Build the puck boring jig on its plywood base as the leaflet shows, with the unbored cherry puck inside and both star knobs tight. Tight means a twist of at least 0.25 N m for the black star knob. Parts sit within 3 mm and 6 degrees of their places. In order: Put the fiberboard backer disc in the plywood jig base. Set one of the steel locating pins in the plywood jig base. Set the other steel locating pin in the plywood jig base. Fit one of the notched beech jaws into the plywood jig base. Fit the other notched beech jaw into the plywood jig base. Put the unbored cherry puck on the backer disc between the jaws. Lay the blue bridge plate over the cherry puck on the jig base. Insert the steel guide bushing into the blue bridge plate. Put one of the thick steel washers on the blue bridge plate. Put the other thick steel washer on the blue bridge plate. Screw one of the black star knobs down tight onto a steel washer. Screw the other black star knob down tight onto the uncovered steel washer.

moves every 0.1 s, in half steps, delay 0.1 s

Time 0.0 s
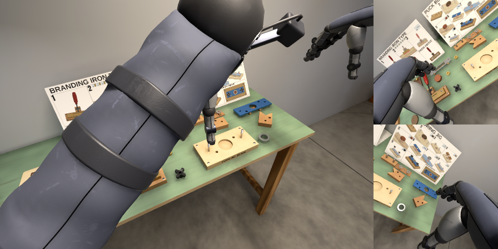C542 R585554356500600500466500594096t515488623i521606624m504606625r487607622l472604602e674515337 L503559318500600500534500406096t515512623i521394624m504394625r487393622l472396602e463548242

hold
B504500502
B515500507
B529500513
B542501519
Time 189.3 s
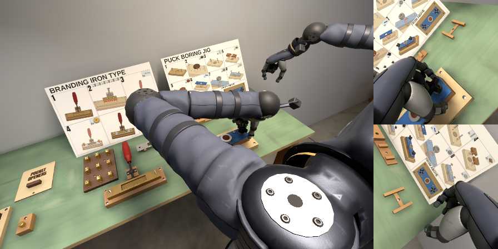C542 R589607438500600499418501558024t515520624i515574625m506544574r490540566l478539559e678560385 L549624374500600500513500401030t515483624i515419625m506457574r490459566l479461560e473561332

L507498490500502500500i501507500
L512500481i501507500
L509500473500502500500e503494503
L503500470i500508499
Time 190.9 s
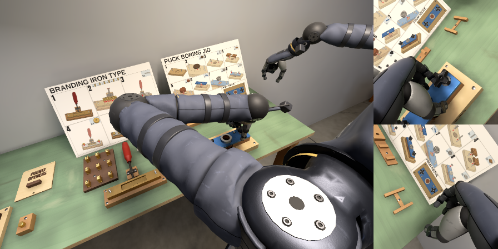C542 R589606438500600499418501558024t515520624i515574625m506544574r490540566l478539559e678559385 L542624372500600500508500400026t515483624i514427625m507457574r490459566l479461560e467560327

L530500509500502500500
L530498497500502500500
L525498488i502499500
L519500479500504500500i502502500
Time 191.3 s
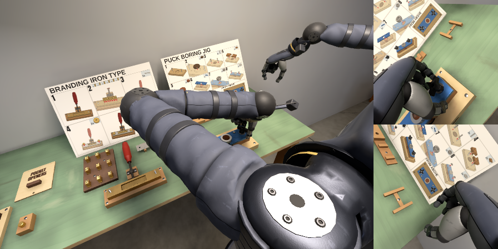C542 R589607438500600499418501558024t515520624i515574625m506544574r490540566l478539559e678560385 L548624373500600499507500400030t515482624i513418625m506457574r490459566l479461560e471560331

L512500475i502504500
L505500472i502506500
L495500470500502500500i501508500
L486500474i501510500
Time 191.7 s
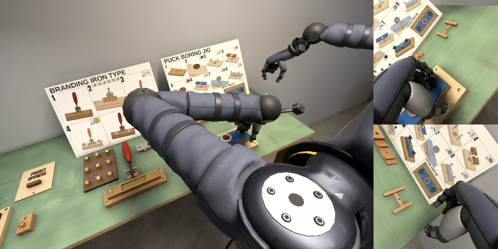C542 R590607438500600499418501558024t515520624i515574625m506544574r490540566l478539559e678560385 L550624369500600500505500400031t515483624i515416625m506457574r490459566l479461560e472561332

L477500481500502500500i500511500
L468502490i499510500
L465502500500500500500i499507500e478490477
L466502510i498503500
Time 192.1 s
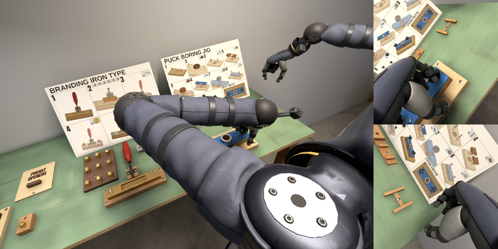C542 R590607438500600499418501558024t515520624i515574625m506544574r490540566l478539559e678560384 L546624365500600500503500400026t515483624i517428625m506457574r490459566l479461560e468561328

L474500519499500501500i498499500
L483502528499502501500i498496500
L493502531i498494500
L501502531i498491500
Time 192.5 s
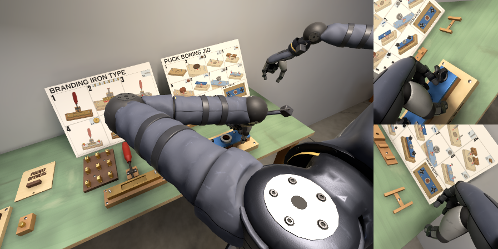C542 R590607438500600499418501558024t515520624i515574625m506544574r490540566l478539559e678559385 L542624369500600499501499400023t515483624i515433625m506457574r490459566l479461560e465559325

L511500526500502500500i499489501
L519502521t500495500i500495501
L522502512t500494500i501498501
L519500506t500494500i501500500
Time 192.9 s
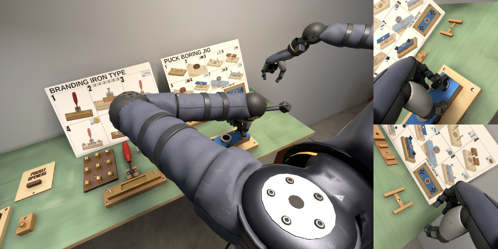C542 R589607438500600499418501558024t515520624i515574625m506544574r490540566l478539559e678559385 L544624374500600499501499400024t515481624i514426625m507457574r490459566l479461560e467559327

L511500502t500495500
L504500501t500496500
L502500504t500496500
L502500507t500496500i501500500
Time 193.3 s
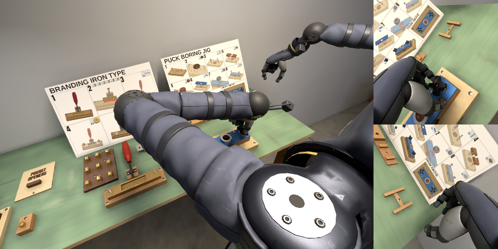C542 R589607438500600499418501558024t515520624i515574625m506544574r490540566l478539559e678559385 L545624374500600499501499400018t515474624i514425625m507457574r490459566l479461560e469560329

L502498507t500496500
L502498507
L500500506t500497500
L499500507t500497500
